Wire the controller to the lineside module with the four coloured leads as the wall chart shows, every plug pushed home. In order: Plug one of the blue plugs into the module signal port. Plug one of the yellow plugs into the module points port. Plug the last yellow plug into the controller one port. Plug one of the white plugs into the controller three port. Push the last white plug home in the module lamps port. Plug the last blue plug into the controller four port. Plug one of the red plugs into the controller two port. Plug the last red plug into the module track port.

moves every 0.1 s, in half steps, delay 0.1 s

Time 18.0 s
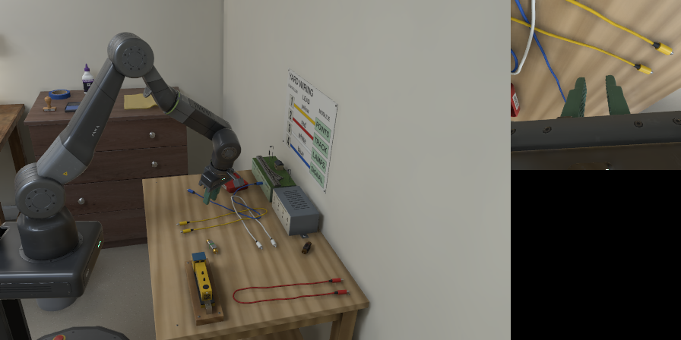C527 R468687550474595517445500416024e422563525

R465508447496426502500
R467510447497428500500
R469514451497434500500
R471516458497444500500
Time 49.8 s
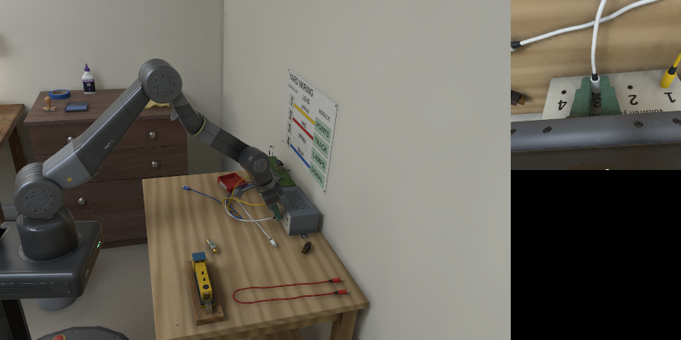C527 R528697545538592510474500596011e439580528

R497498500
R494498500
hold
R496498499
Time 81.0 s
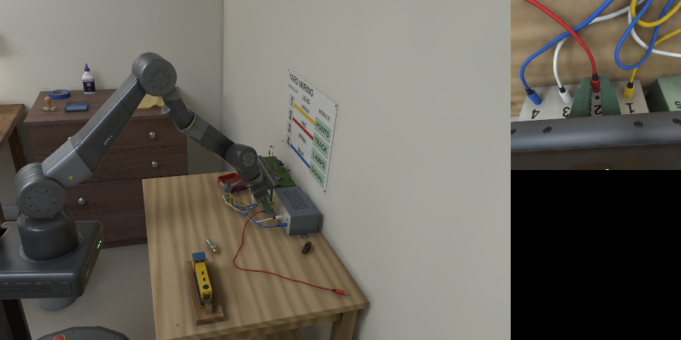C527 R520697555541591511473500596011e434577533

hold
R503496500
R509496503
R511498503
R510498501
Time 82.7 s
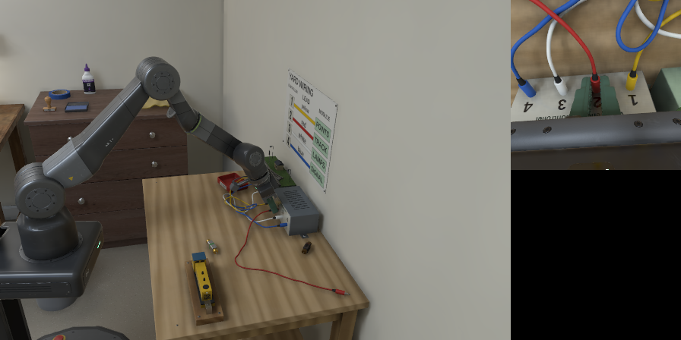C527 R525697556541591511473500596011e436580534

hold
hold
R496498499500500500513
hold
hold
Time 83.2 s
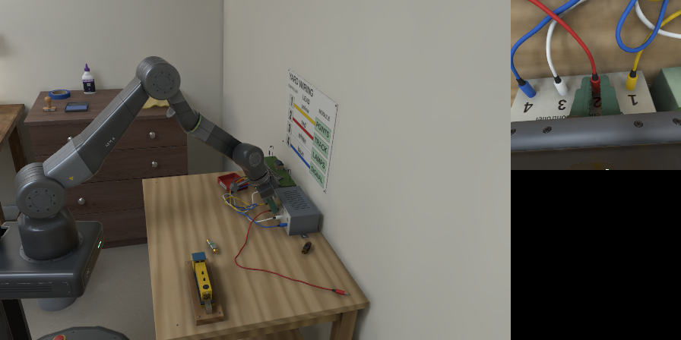C527 R525697556541591511473500596011e436580534

hold
hold
hold
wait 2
R494484492
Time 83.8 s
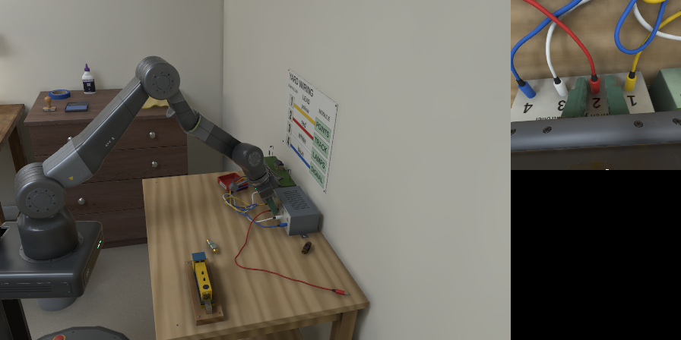C527 R524697556541591511473500596024e436579534

R491468480
R496458458
R508460436
R520468417
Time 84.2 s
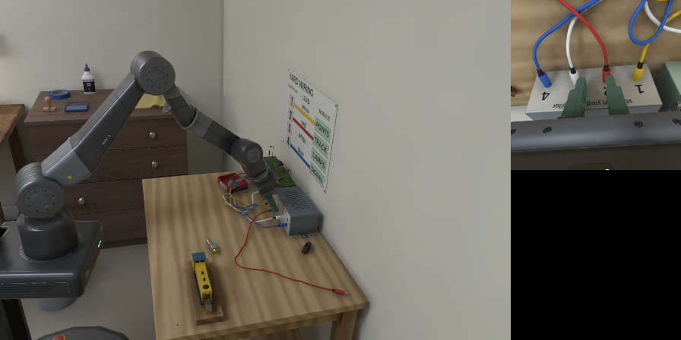C527 R524691550541591511473500596024e434575530

R527476410
R531486406500502500500
R536490404500506500500
R538496404500514500500
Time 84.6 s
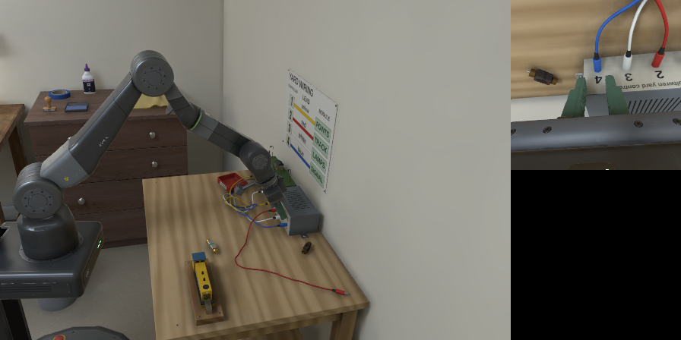C527 R530687531541591511474500597024e436573520

R540498406500520500500
R540500406499524499500
R541500407499526499500
R541504407499524499500
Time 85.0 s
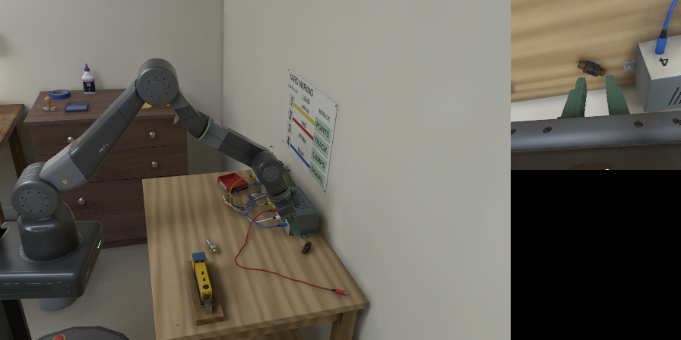C527 R538686513542591506487500599024e441576511

R541504407499524499500
R543504405499526499500
R541506407501528499500
R543512408501528499500
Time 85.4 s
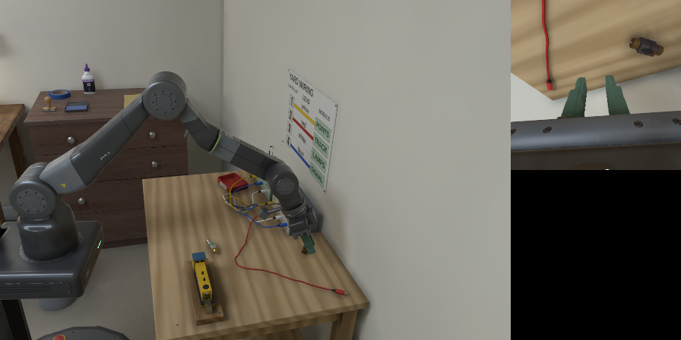C527 R549688490542590496508500600024e447582503

R541514410499528499500
R539516421499526499500
R534518435499522499500
R524520457499514499500
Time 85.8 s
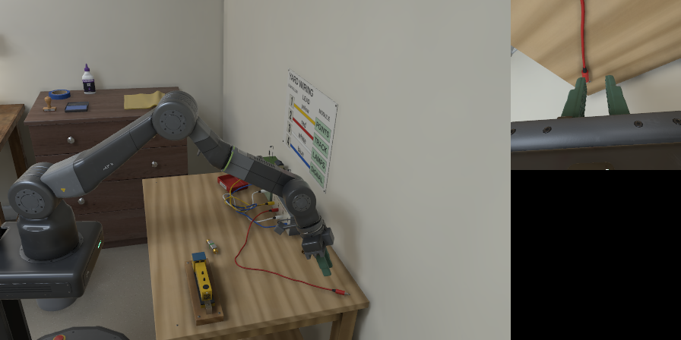C527 R558691472541590488528500596024e454591495

R516518477
R507510490
hold
hold
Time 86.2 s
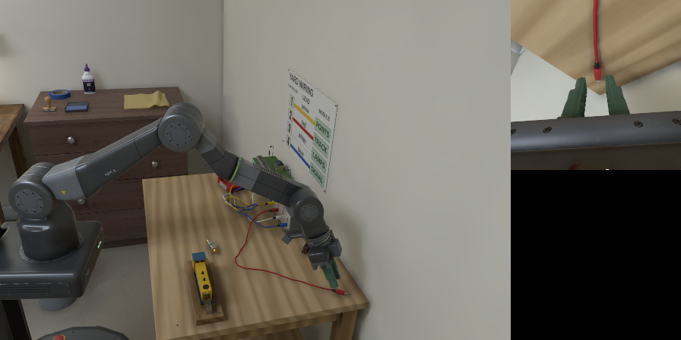C527 R562695467541590486532500595024e458598493

hold
hold
R499498501
hold
R499498504
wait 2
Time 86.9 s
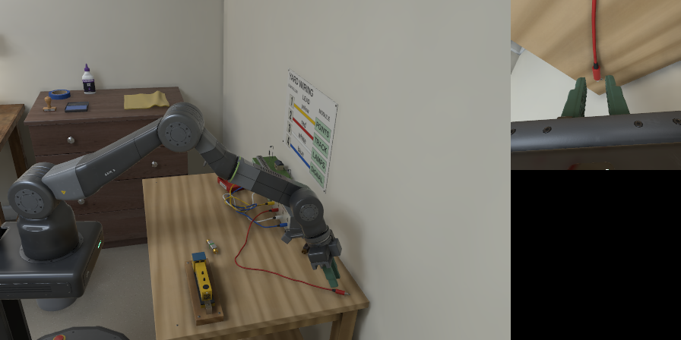C527 R562695468541590486532500595024e458598493

hold
R503510500
R510522498
R511530497
R513528495
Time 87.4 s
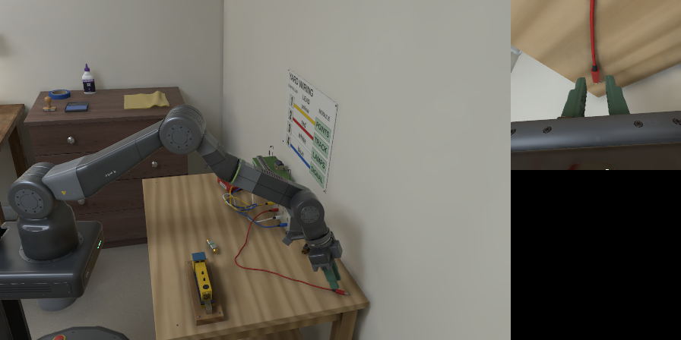C527 R563697468541590486532500595024e459600493

R510526498
R507516498
R503508500
hold
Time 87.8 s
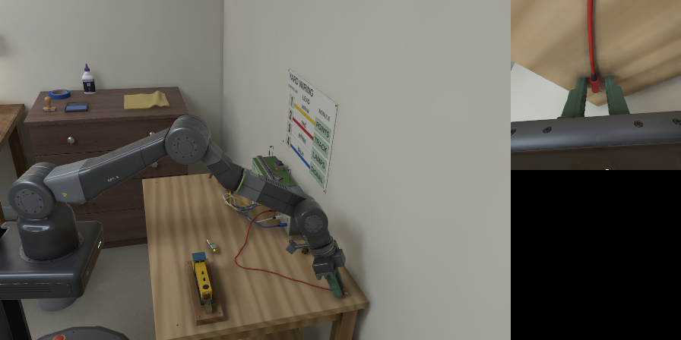C527 R565703467541590486532500595024e462606493

hold
R500502500500500500476
hold
hold
hold
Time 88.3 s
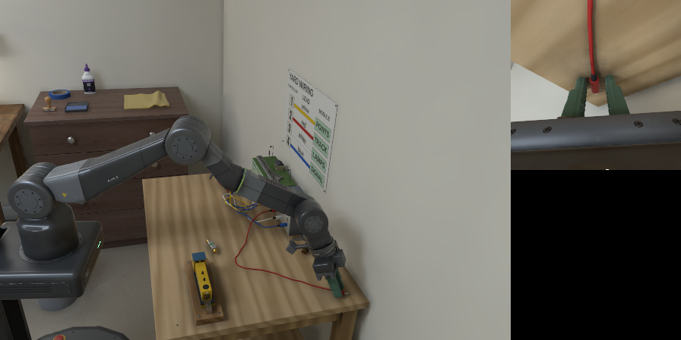C527 R565703467541590486532500595024e462606493

hold
hold
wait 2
R497482500
R496460504
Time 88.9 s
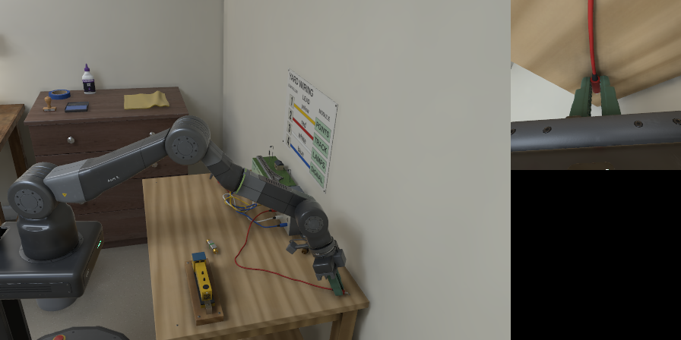C527 R565703467541590486532500595011e462606493

R491432516
R484418529
R476416546
R469424562500498500500
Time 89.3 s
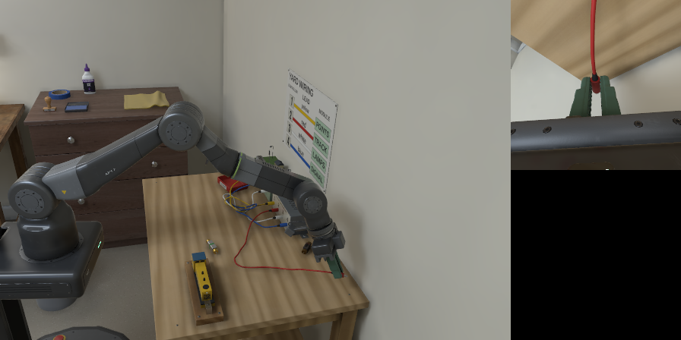C527 R563688471541590486532500595011e458598494

R463436577500494500500
R459446585500492500500
R456458590500490500500
R454468592501488501500
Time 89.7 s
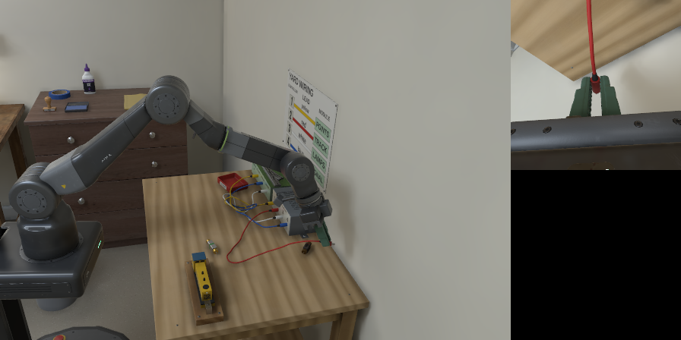C527 R555676488542590488527500596011e449584502

R453474593501488501500
R452480595500488500500
R453484596500490500500
R453488596500490500500
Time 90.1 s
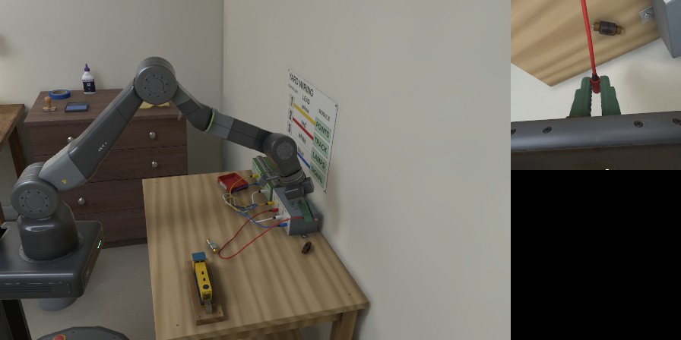C527 R545671509543590492519500598011e440575511

R453492596500488500500
R452494598501488501500
R452496598501490501500
R452498595500490500500
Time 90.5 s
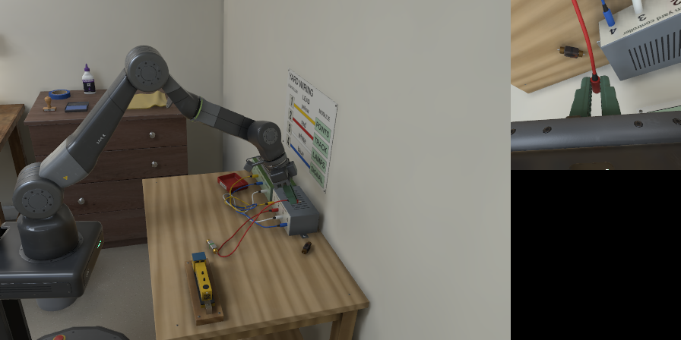C527 R535669530543590495511500599011e433570519

R452500595500490500500
R452502595501490501500
R452504595501490501500
R453504596500490500500
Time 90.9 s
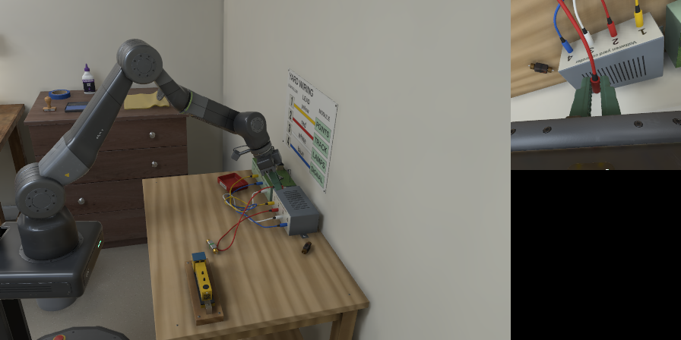C527 R526670548543590498504500600011e426567528

R453506596500490500500
R453506596500490500500
R455508595501490501500
R456510596501488501500
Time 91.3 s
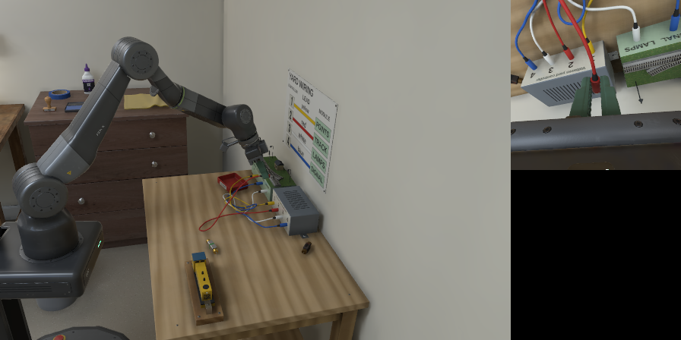C527 R516671569543590501497501600011e421568537

R457512595500488500500
R457514595501490499500
R459516596501488499500
R460520597501488501500
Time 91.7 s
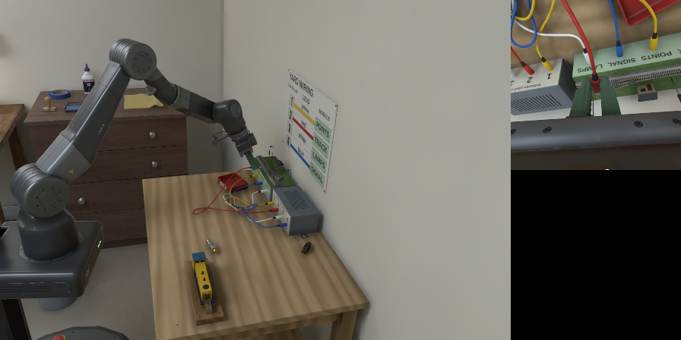C527 R506675593543590505488501599011e417571547

R464526596501488501500
R466532594500488500500
R471540591501488499500
R478546587503488500500
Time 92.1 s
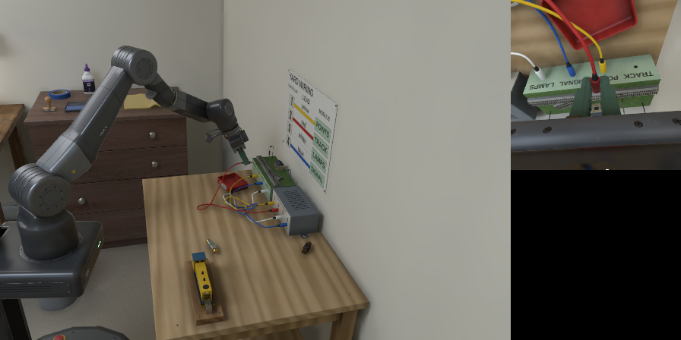C527 R499681615542590508479501598011e415578558

R492554570501490501500
R503558552500494500500
R509548531
R509532514
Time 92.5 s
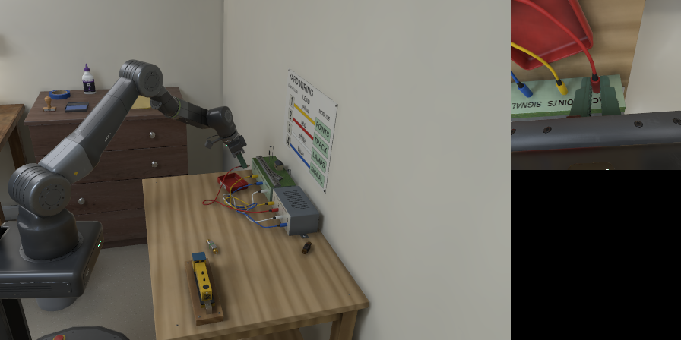C527 R498694629541591511473501596011e416590569

R506514503
R501504499
hold
hold
hold
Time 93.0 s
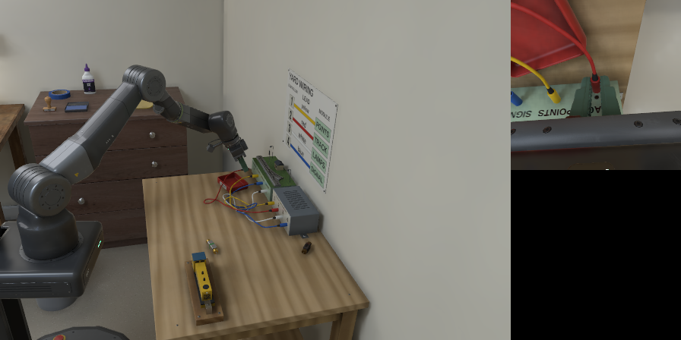C527 R499697630541590511473500596011e418595571

hold
R497498494
R498496493
R498496496
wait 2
R503498500
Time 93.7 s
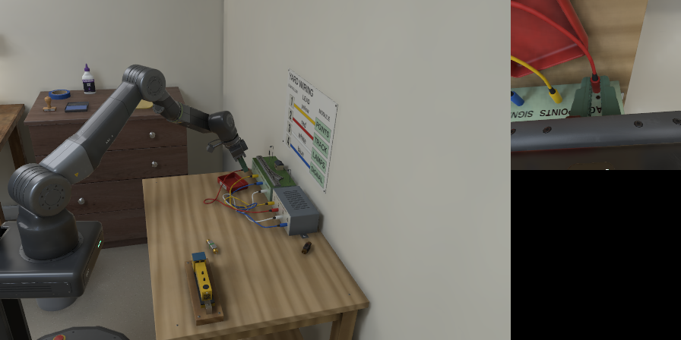C527 R499697629541590511473500596011e418594570

R509498503
R511498503
R513496501
R511496500
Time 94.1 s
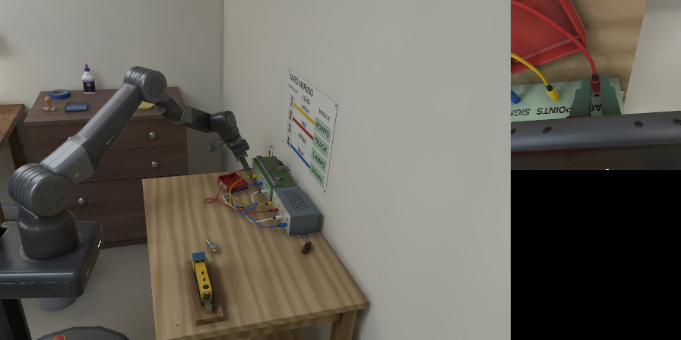C527 R501697630541591511473500596011e419596571

R510496501
R511496503
R514496502
R517498502
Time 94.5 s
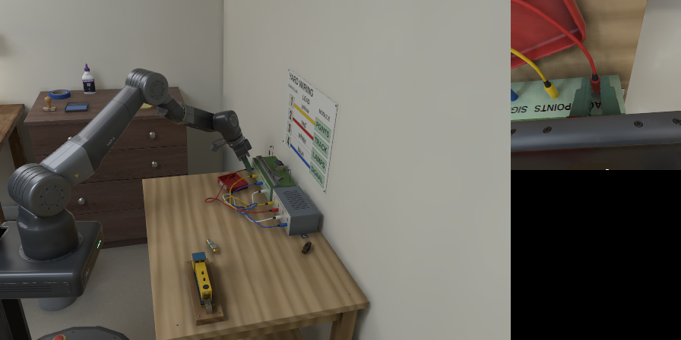C527 R503697631540591510473501596011e420597571

R518498504
hold
hold
R503498500
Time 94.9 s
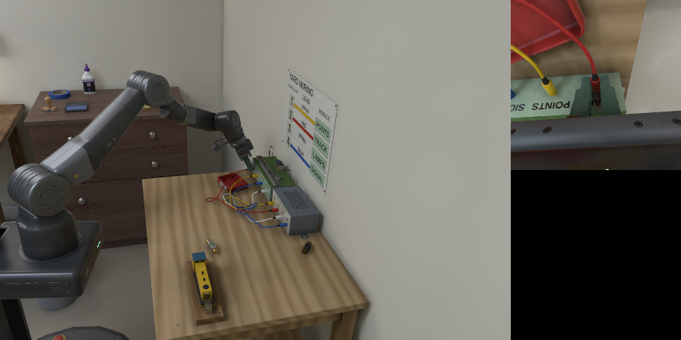C527 R504697631540591510473501596011e421599571

R496498499
R494498497
hold
hold
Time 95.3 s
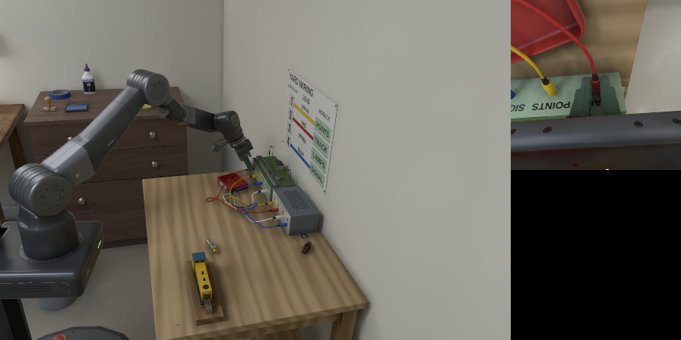C527 R504697631541590511473500596011e420598571

R497498497500500500513
hold
hold
hold
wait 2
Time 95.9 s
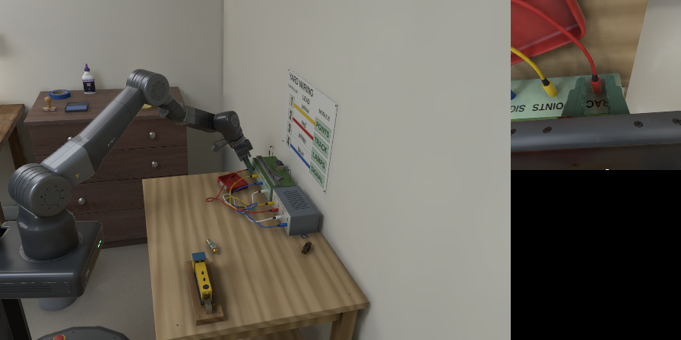C527 R504697631541590511473500596024e420598571

R494488497
R486474495
R474456492
R461440488
R449432484
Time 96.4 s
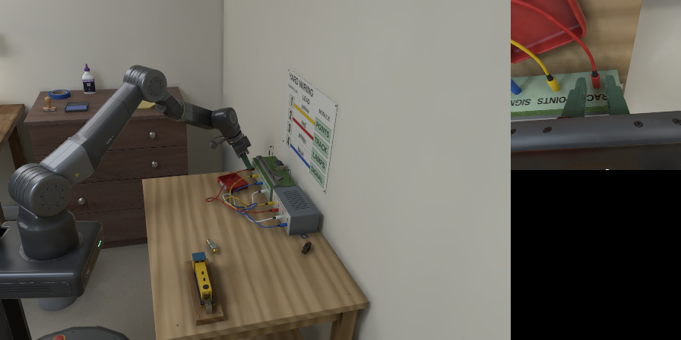C527 R501692630541590511473500596024e418593570

R439428483
R432428482
R427430478
R430438478
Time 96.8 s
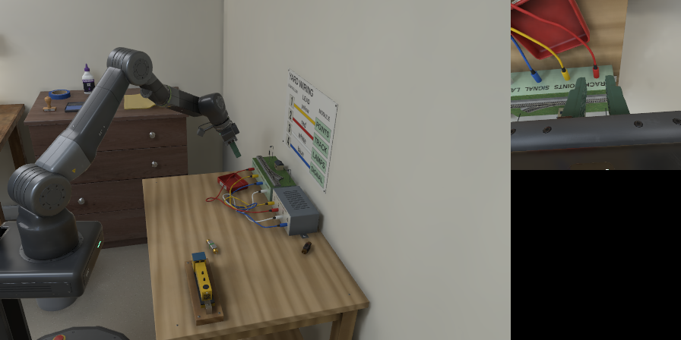C527 R490680628541590511473500596024e408578564

R436448481
R449462484
R463472487
R477484492
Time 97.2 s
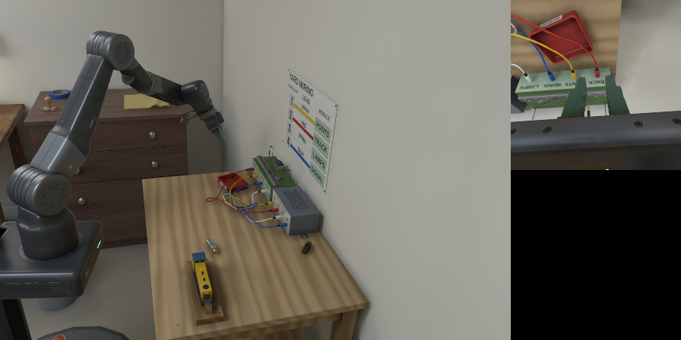C527 R475666623541590511473500596024e399567557

R490492496
hold
hold
hold
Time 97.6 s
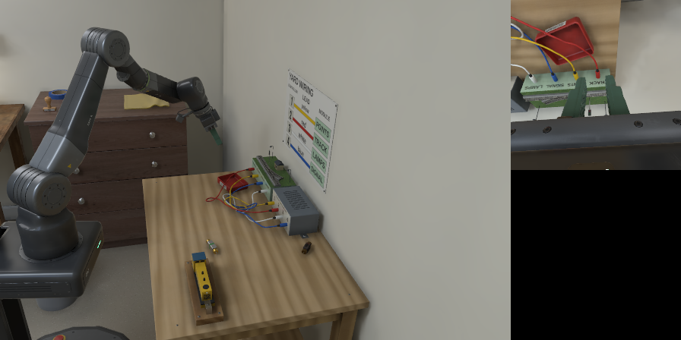C527 R472665622541590511473500596024e397565555

R499498499
hold
hold
hold
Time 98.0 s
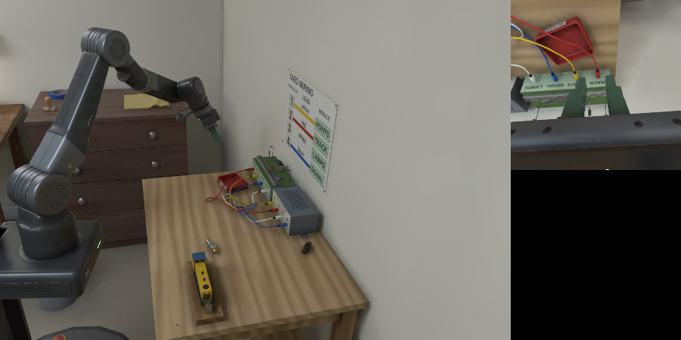C527 R472665622541590511473500596024e397565555

hold
hold
hold
hold
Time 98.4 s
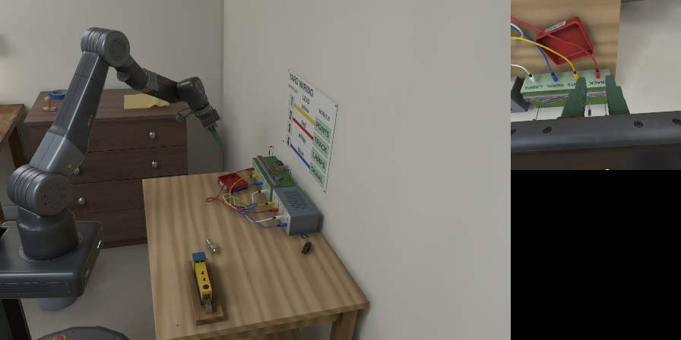C527 R472665622541590511473500596024e397565555

done
